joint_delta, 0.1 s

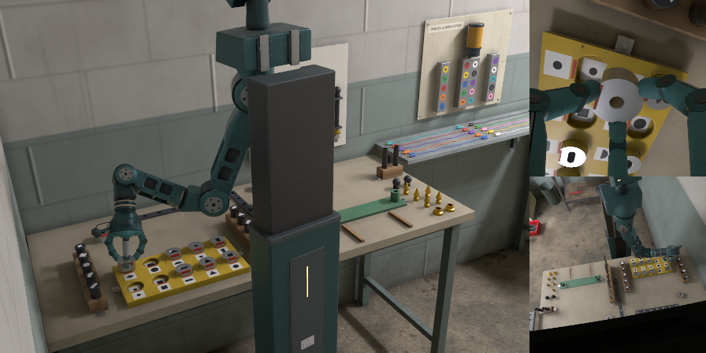R joints -62 15 101 42 -111 97, 202 376 100, 6 9 -99, 94 -34 2, 40, tips 0 -26 152, 26 15 152, -24 14 152. Torso joints 731. Base. Camera -1204 762 990, 77 -48 -42, -54 -84 -3

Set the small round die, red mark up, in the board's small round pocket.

R469501439499525520485t500523489i467484481m533486482
